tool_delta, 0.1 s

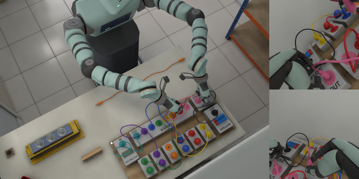R 195 1193 425, 54 78 31, 50 0 -87, 1, tips 11 29 105, 13 49 106, 5 37 56. L 311 1265 488, 3 100 -4, -50 5 87, 10, tips 14 -23 91, 15 -54 91, 5 -37 62. Base. Camera 2180, -1 92 39, 100 1 0

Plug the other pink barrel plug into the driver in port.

R500500500500500500499t501506498i501493498m500500499 L506500504500500500499t500499500i500499500m500500500
